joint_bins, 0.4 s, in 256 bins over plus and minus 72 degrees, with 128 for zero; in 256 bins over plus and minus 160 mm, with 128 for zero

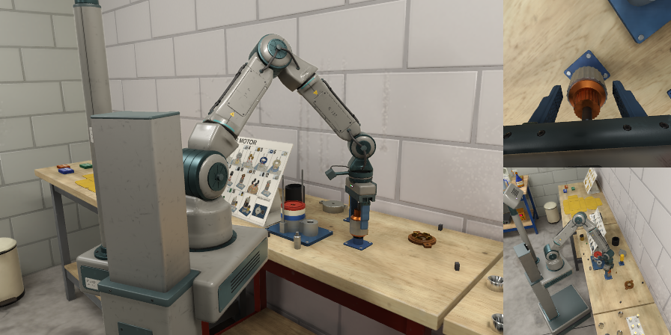R joints 14 41 -37 111 37 41 -14, 411 -320 76, 0 0 -100, 86 51 0, 69. Torso joints 579. Base. Camera -725 -473 500, 89 39 -22, 39 -92 -3

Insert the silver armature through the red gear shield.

128 128 128 128 128 128 128 67 128 128 128 128
